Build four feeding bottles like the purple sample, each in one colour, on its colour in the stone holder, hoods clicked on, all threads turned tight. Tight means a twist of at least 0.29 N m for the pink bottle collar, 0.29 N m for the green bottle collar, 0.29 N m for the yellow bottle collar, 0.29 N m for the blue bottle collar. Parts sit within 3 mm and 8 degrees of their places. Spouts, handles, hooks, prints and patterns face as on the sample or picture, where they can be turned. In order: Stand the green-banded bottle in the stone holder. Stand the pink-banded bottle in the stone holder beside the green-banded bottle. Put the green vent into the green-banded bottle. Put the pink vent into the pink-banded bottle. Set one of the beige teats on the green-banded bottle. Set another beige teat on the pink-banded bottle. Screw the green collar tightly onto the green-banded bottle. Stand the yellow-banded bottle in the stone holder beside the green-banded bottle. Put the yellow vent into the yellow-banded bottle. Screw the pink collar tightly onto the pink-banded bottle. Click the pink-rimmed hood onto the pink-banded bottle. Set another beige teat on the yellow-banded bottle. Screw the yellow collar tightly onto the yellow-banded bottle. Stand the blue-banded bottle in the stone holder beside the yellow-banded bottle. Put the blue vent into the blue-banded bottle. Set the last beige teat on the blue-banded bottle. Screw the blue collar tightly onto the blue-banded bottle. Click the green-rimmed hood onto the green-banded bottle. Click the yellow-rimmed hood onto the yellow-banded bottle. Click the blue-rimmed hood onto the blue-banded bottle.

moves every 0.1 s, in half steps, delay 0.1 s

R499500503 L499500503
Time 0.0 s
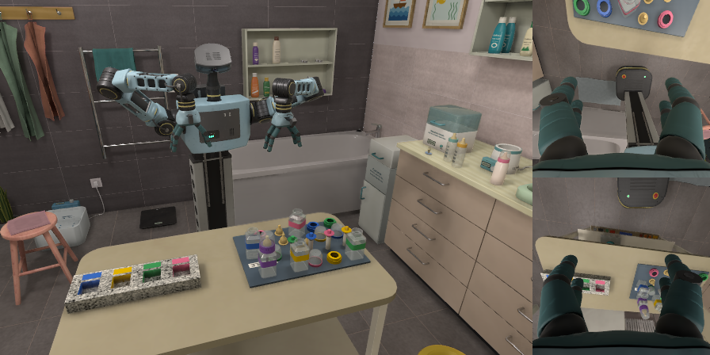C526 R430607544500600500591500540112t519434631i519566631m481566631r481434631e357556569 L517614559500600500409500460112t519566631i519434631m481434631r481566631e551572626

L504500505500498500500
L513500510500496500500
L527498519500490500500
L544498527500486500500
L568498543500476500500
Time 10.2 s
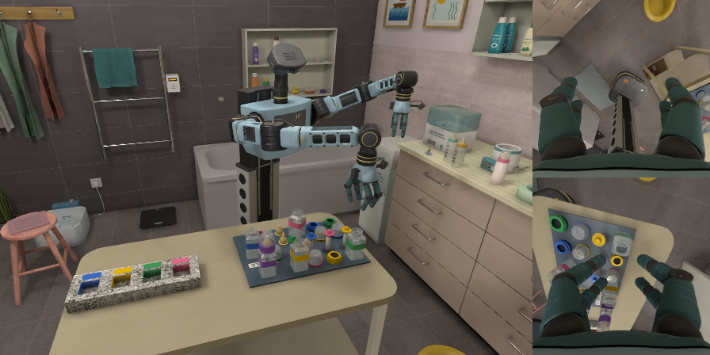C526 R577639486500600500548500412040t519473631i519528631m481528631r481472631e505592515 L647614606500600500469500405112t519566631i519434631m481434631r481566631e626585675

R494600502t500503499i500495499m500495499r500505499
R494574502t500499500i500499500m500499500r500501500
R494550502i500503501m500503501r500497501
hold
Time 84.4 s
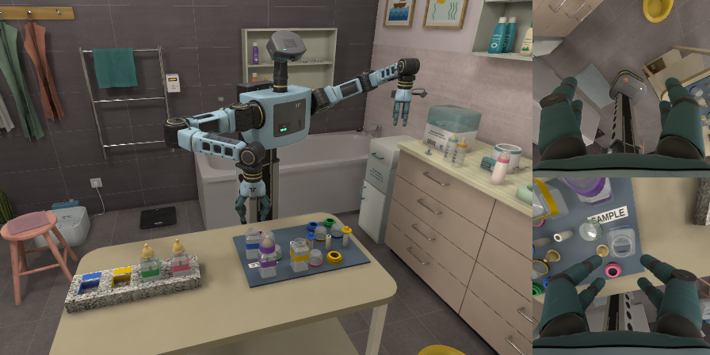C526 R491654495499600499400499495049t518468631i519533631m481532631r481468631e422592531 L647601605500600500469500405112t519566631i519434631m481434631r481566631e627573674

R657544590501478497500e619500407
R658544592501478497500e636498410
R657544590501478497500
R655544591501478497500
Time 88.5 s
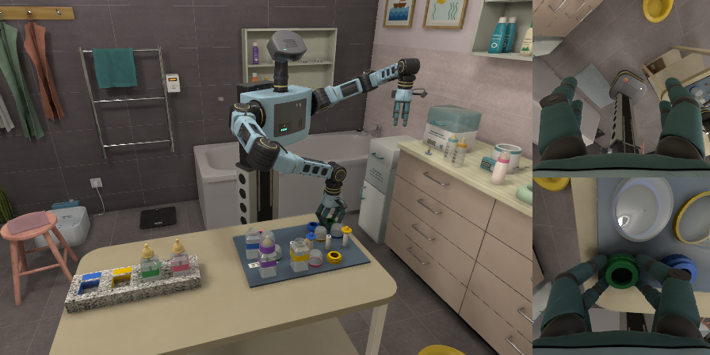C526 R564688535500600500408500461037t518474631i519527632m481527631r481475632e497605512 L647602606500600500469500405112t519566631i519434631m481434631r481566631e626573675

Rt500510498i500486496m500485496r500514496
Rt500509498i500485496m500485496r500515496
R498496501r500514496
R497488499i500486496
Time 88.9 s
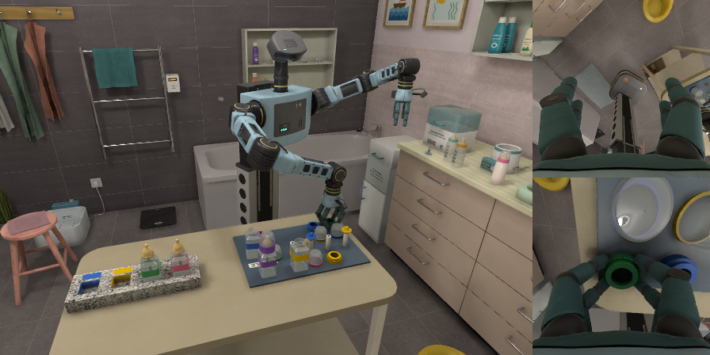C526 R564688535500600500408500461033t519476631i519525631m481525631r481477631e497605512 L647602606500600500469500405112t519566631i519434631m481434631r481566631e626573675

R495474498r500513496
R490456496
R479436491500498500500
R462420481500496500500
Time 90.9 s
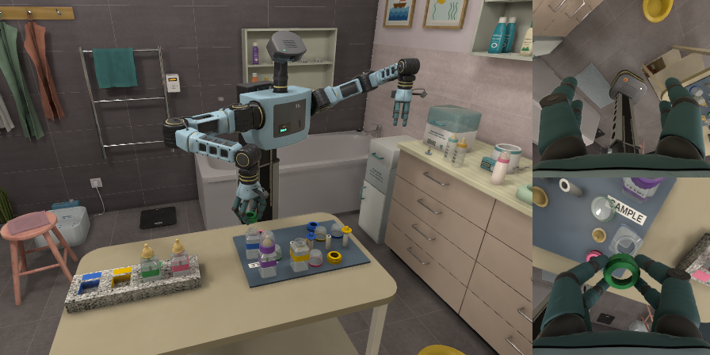C526 R483654492501600500425501433033t519476631i519525631m481525631r481477631e420593533 L647602605500600500469500405112t519566631i519434631m481434631r481566631e627573674

R343472421501482502500
R343474421501482502500
R342472419499482503500
R342472419498482501500e498502505
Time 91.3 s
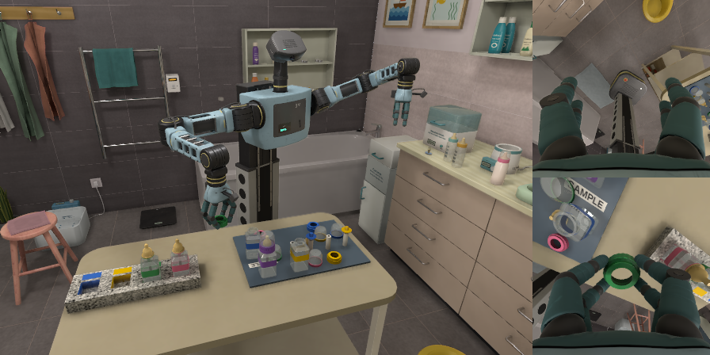C526 R459650479501600501432501426033t519476631i519525631m481525631r481477631e415594541 L647601605500600500469500405112t519566631i519434631m481434631r481566631e627573674

R343472421498482501500e505502491
R343472421498482501500e513498475
R346476424499482503500e523494462
R354482427499484503500
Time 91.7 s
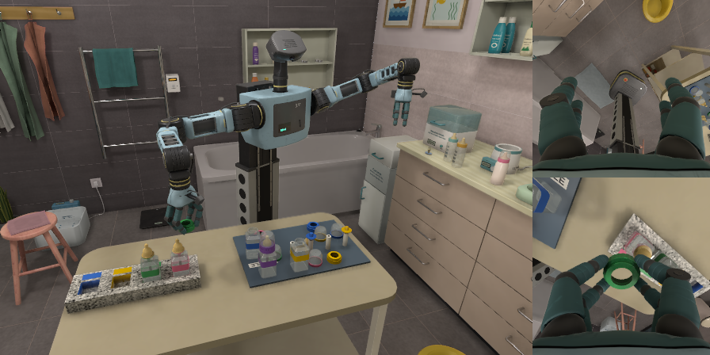C526 R434646466501600501440502420033t519476631i519525631m481525631r481477631e415594541 L646601605500600500469500405112t519566631i519434631m481434631r481566631e627573674

R371494435499484503500
R391506446497488503500
R418518461497490503500
R446524475
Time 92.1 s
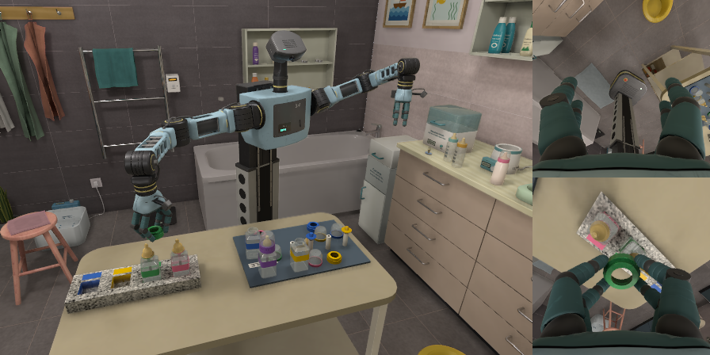C526 R414645456502600501446502416033t519476631i519525631m481525631r481477631e420592533 L646601605500600500469500405112t519566631i519434631m481434631r481566631e627573674

R470522486
R485514495
hold
hold
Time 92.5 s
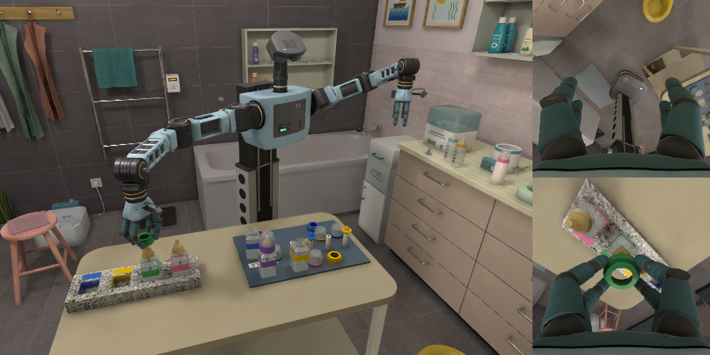C526 R409649453501600501448501415033t519476631i519525631m481525631r481477631e424592528 L646601605500600500469500405112t519566631i519434631m481434631r481566631e627573674

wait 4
R502498504
hold
hold
hold
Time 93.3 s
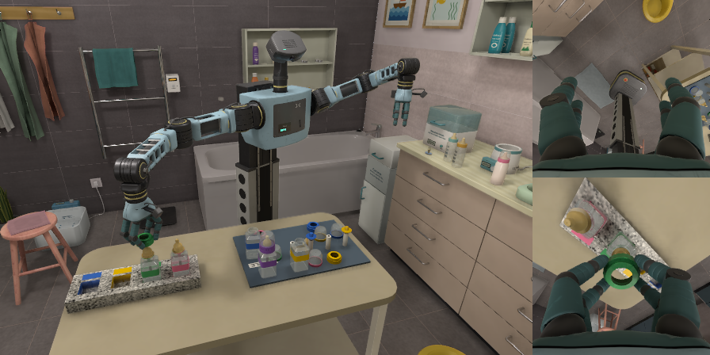C526 R409649453500600500448500415033t519476631i519525631m481525631r481477631e424592529 L646601605500600500469500405112t519566631i519434631m481434631r481566631e627573674

R500500504500484500500
R502506504500470500500
R502514504498470501500
R500524504498480501500
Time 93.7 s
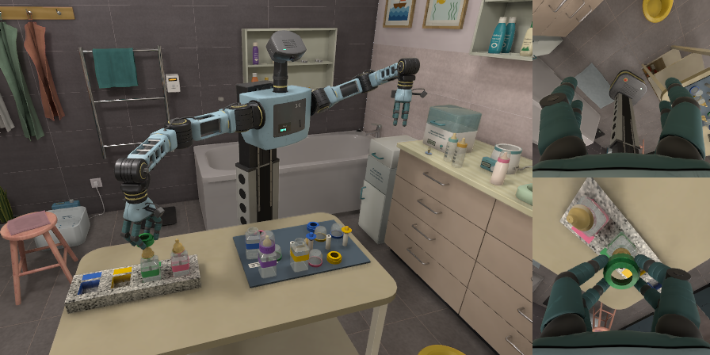C526 R409649454500600500456500410033t519476631i519525631m481525631r481477631e424592529 L646601605500600500469500405112t519566631i519434631m481434631r481566631e627573674

R500536504
R499546503
R501548502
R499544503
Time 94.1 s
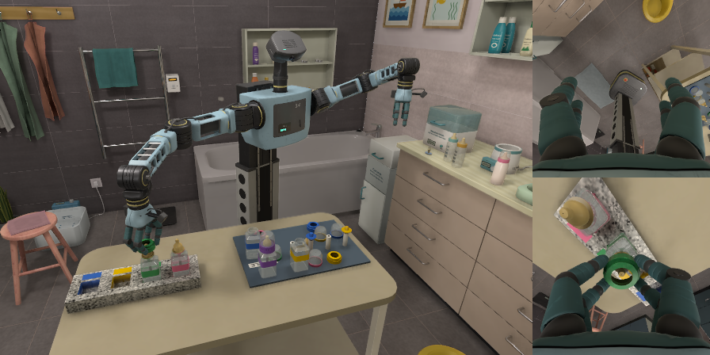C526 R409655454500600500461500408033t519476631i519525631m481525631r481477631e424592529 L646601605500600500469500405112t519566631i519434631m481434631r481566631e627573674

R499532503500500500500
R499522503500502500500
R501510502500514500500
R501508502500532500500i501488497r501513496
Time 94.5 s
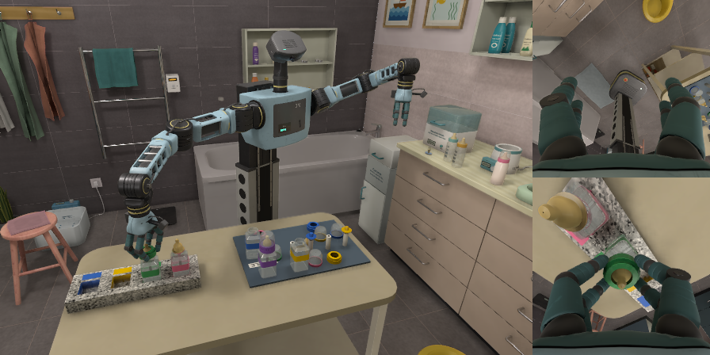C526 R409660454500600500461500408032t519476631i519525631m481525631r481477631e425593528 L647601605500600500469500405112t519566631i519434631m481434631r481566631e627573674

R501508502500560500500
R498506501500588500500
R498506501500616500500
R496508502500636500500
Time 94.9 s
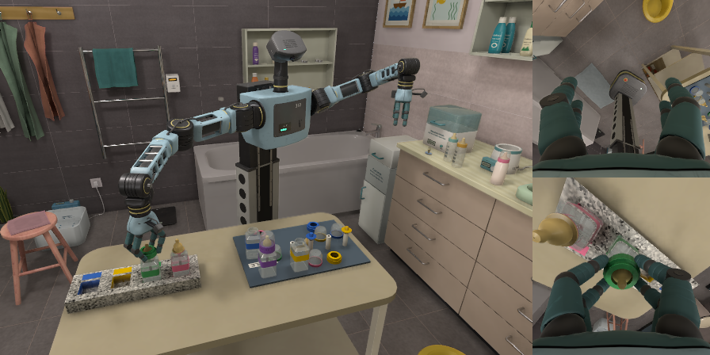C526 R410660454500600499433500425032t519477631i519525631m481525631r481477631e425593528 L647602606500600500469500405112t519566631i519434631m481434631r481566631e627573674

R496508502502650499500
R496508502502656499500
R498508501503660501500
R496508502503660501500
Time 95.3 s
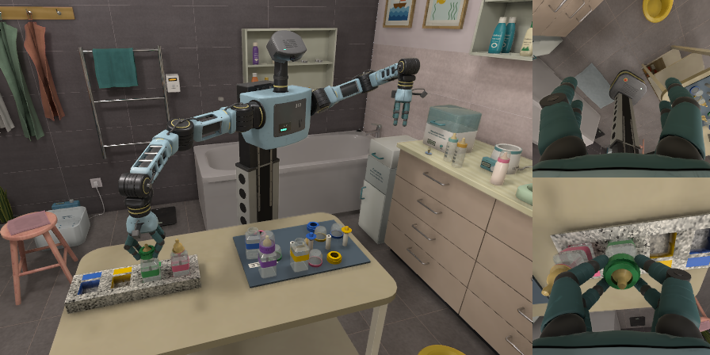C526 R410660454500600499400500495032t519477631i519525631m481525631r481477631e425593527 L647602606500600500469500405112t519566631i519434631m481434631r481566631e627573674

R496508502503660501500i501488497m501485495r501513496
R496508502502660499500
R496508502500660500500
R498508501500660500500
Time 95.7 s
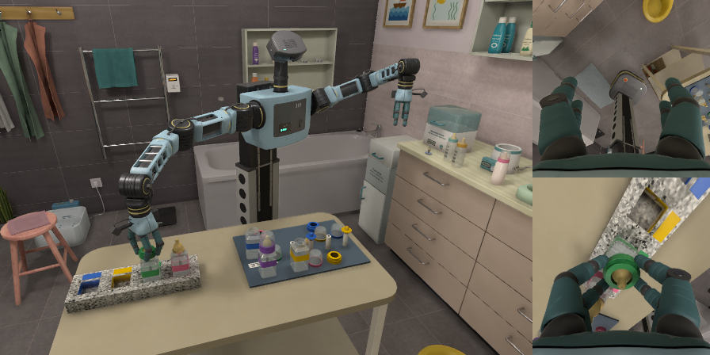C526 R410660454500600500431500573032t519476631i519524631m481525631r481477631e425592527 L647602606500600500469500405112t519566631i519434631m481434631r481566631e627573674

R497510503502660499500
R497510503502660499500
R497510503502660499500
R498510501502660499500
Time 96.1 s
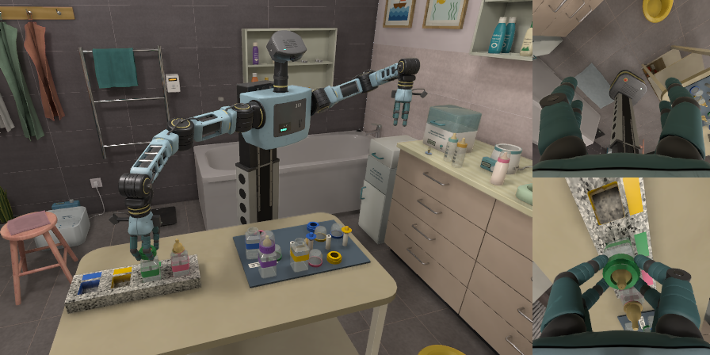C526 R409661454500600500511500599032t519476631i519524631m481524631r481476631e425592527 L647602606500600500469500405112t519566631i519434631m481434631r481566631e627573674

R498510501499660498500
R498510501499660498500t500509497i501489497m501486496r501513496
R499510503499660498500
R498510501499660498500
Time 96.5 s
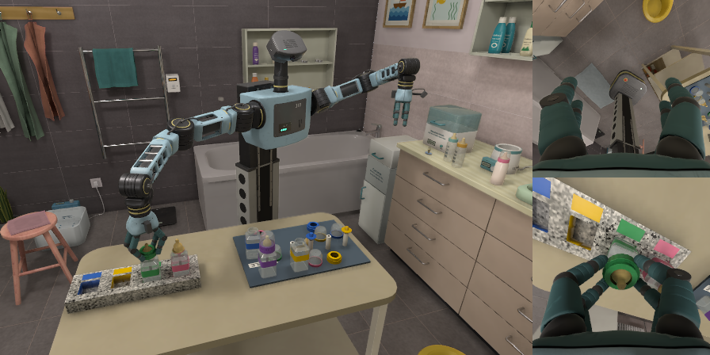C526 R410661454500600500582500557032t519476630i519524630m481524631r481476631e425592527 L647602606500600500469500405112t519566631i519434631m481434631r481566631e627573674

R498510501500660500500
R498508501500660500500
R499508503502660499500i501488497m501486496r501513496
R499504503499658498500i501488497m501486496r501513496
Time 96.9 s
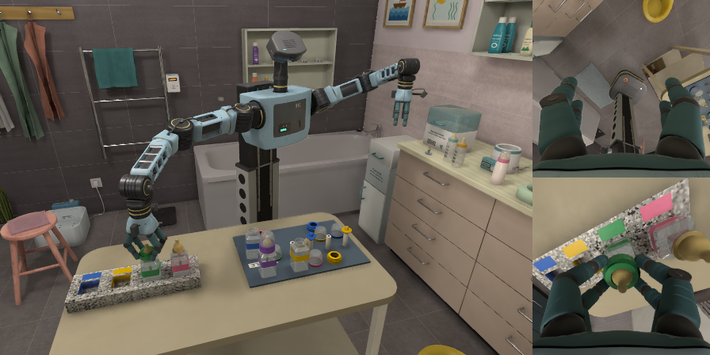C526 R409661454500600499597500474032t519476630i519525631m481525631r481477631e425592527 L647602605500600500469500405112t519566631i519434631m481434631r481566631e627573674

R500504504500650500500
R499504503500636500500t499509498i501488497m501485496r501513496
R499504503502612499500i501488497m501485496r501513496
R499504503500586500500i501488498m501485496r501513497
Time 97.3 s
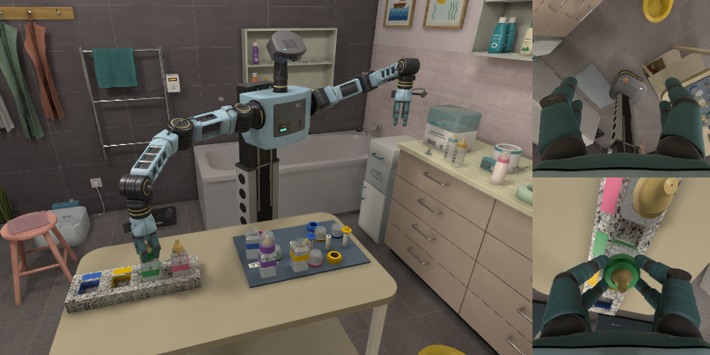C526 R409662454500600499549500413032t519476630i519525631m481525631r481477630e425592527 L647601606500600500469500405112t519566631i519434631m481434631r481566631e627573674

R499504503500556500500
Ri501488497m501485496r501513497
Ri501488497m501485496r501513496
hold
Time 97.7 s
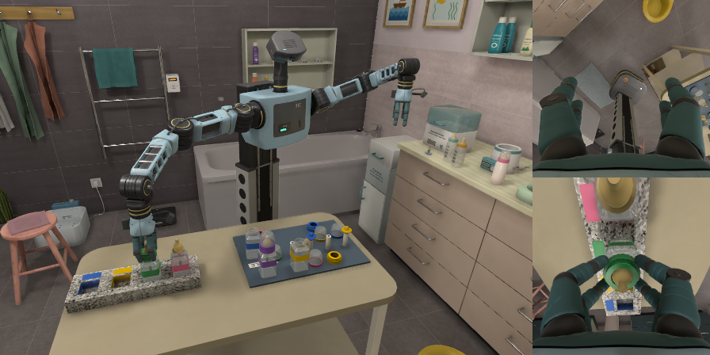C526 R409662454500600499520499402032t518476630i519525631m481525631r481477631e425592527 L647601606500600500469500405112t519566631i519434631m481434631r481566631e627573674

hold
hold
R499502503502496499500t500504499i501494498m501492498r501506498
R499502503502492499500t500499500i500499500m500499500r500500501
R499502503502482499500t500498500i500502500m500502500r500498500
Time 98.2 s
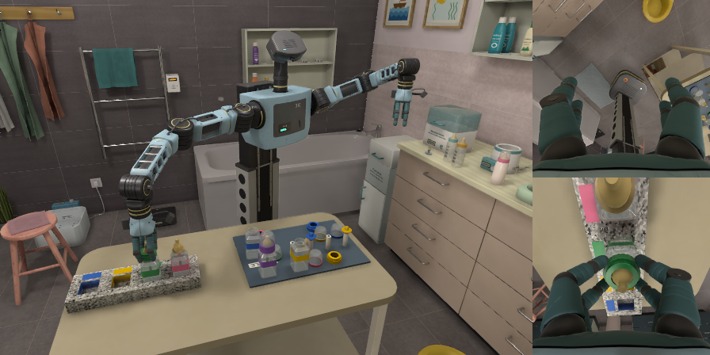C526 R409662454500600500520500402033t518476630i519525631m481525631r481477631e425592527 L647601606500600500469500405112t519566631i519434631m481434631r481566631e627573674

R499500503500470500500t500496500i500504500m500504500r500496500
R499500503500446500500t500493500i500507500m500507500r500492500
R499496503500418500500t500493501i500507500m500507500r500492500
R499496503500388500500t500496501i500504500m500504500r500495500
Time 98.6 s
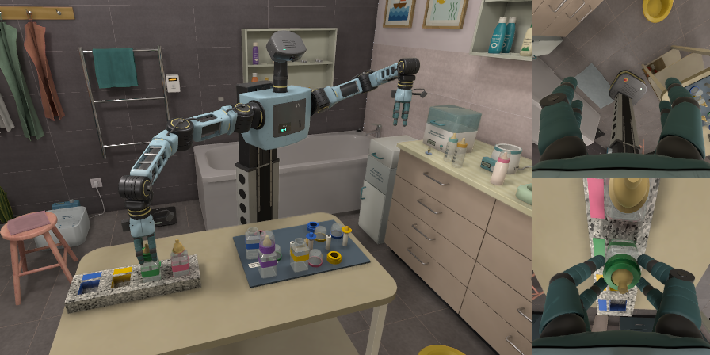C526 R409662454500600500538500408044t518470630i519530631m481530631r481471631e425592527 L646601605500600500469500405112t519566631i519434631m481434631r481566631e627573674

R499496503500366500500i500501500
R501496502500352500500
R501498502500346500500
R501498502500344500500
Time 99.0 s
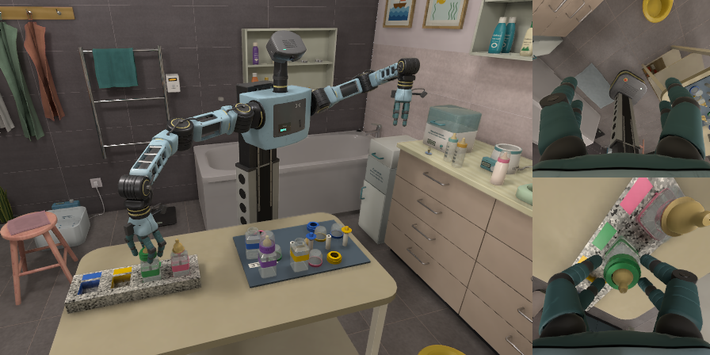C526 R409662454500600500589500455049t518468631i519533631m481533631r481468631e425592527 L646601605500600500469500405112t519566631i519434631m481434631r481566631e627573674

R499498503500344500500
R501498502500344500500
R499498503500344500500
R501498502500344500500
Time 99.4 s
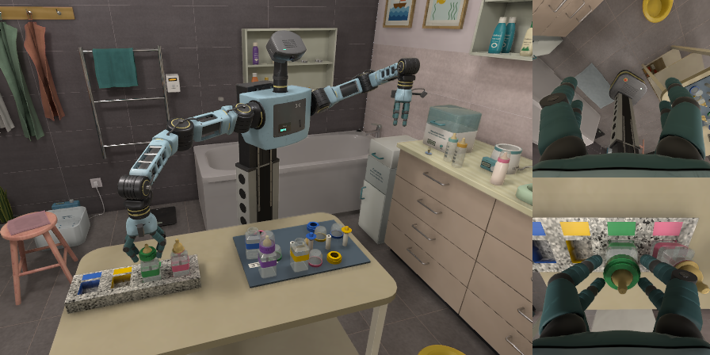C526 R409662454500600500593500537049t518468631i519533631m481533631r481468631e425592527 L646601605500600500469500405112t519566631i519434631m481434631r481566631e627573674

R501498502500344500500
R501498502500342500500
R500500504500342500500
R500498504499342498500
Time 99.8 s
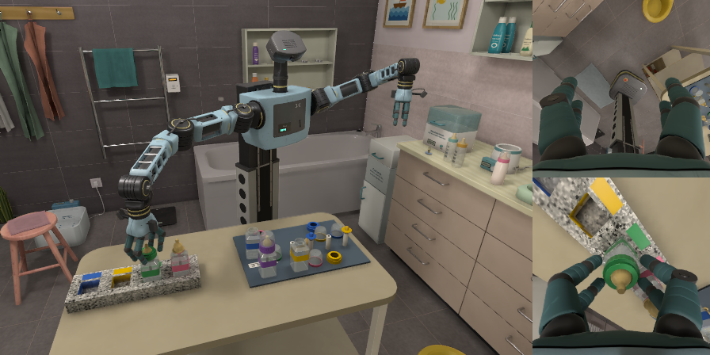C526 R409662454500600501533499594049t518468631i519533631m481533631r481468631e426592527 L646601605500600500469500405112t519566631i519434631m481434631r481566631e627573674

R501498502499344498500
R501498502499344498500
R501498502500344500500
R499498503500344500500
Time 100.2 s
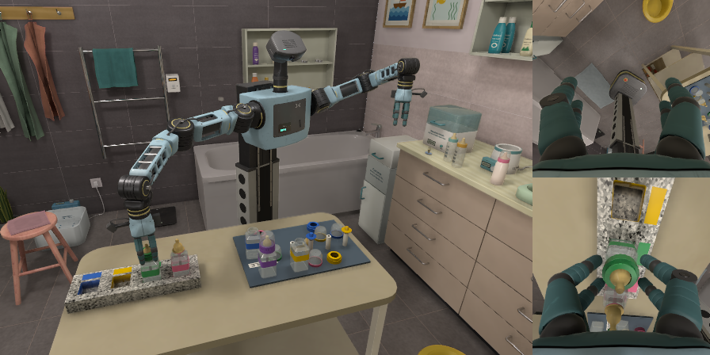C526 R409662454500600501450500587049t518468631i519533631m481533631r481468631e426592527 L646601605500600500469500405112t519566631i519434631m481434631r481566631e627573674

R499498503500344500500
R499498503500342500500
R499498503500342500500
R501498502499342498500
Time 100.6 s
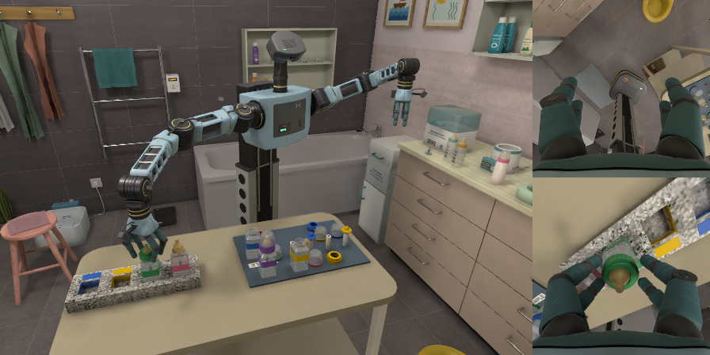C526 R409662454500600501402499520049t518468631i519533631m481533631r481468631e426592527 L646601605500600500469500405112t519566631i519434631m481434631r481566631e627573674

R501498502499344498500
R502498504499350498500
R500498504500360500500
R500498504500382500500
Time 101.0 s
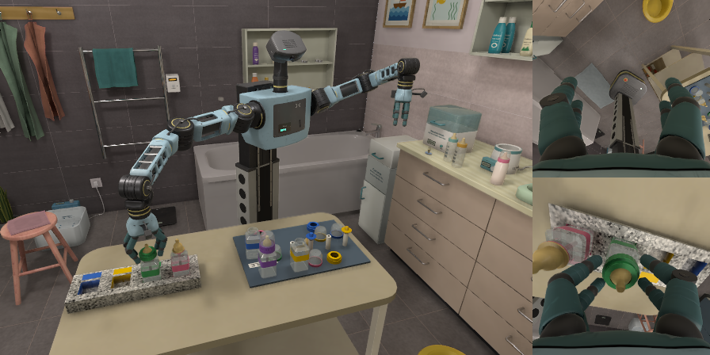C526 R409662454500600500420500440049t518468631i519533631m481533631r481468631e425592527 L646601605500600500469500405112t519566631i519434631m481434631r481566631e627573674

R499498503500408500500
R499498503500442500500
hold
R501498502500488500500
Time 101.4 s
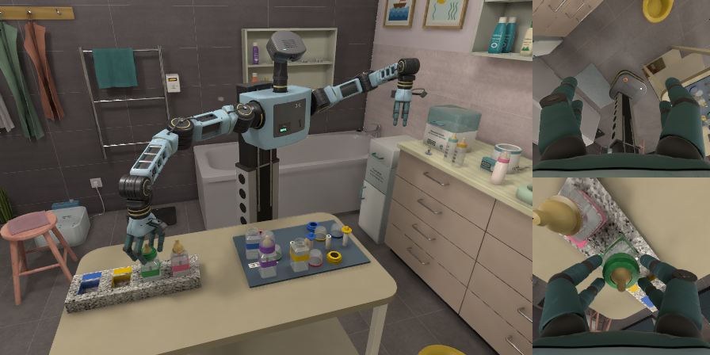C526 R409662454500600500457500410049t518468631i519533631m481533631r481468631e425591527 L646601605500600500469500405112t519566631i519434631m481434631r481566631e627573674

hold
hold
hold
R499500503500504500500t500505500i500495500m500495500r500505500
R499502503500508500500
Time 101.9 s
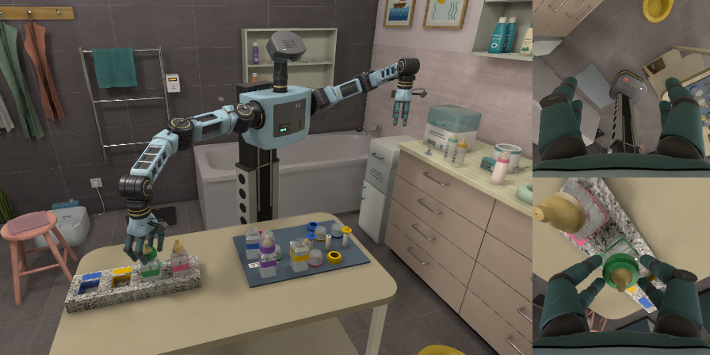C526 R409662454500600500460500408048t518468631i519532631m481533631r481468631e425591527 L646601605500600500469500405112t519566631i519434631m481434631r481566631e627573674

R500502504500516500500t500505500i500495500
R502502504500524500500t500505500i500495500m500495500r500505500
R502500504500542500500t500505500i500495500m500495500r500505500
R499500503500566500500t500499500i500501500r500505500
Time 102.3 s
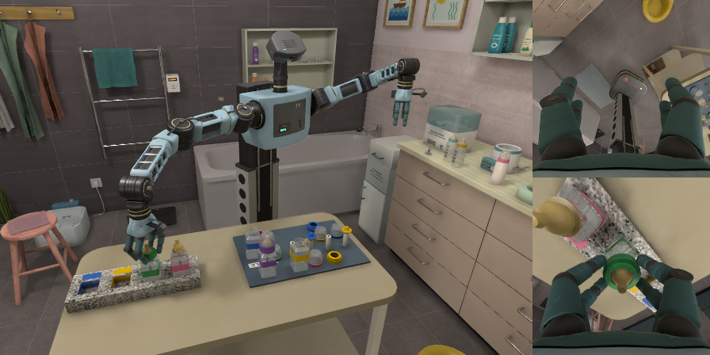C526 R409662454500600500452500412038t518474631i519527631m481527631r481473631e425592527 L646601605500600500469500405112t519566631i519434631m481434631r481566631e627573674

R499498503498594501500t500499500i500501500m500501500r500505500
R499500503498618501500t500502500i500498500m500499500r500501500
R499500503498638501500t500507499i500492499m500493499r500506499
R499500503500650500500t500510498i500487497m500488497r500511497
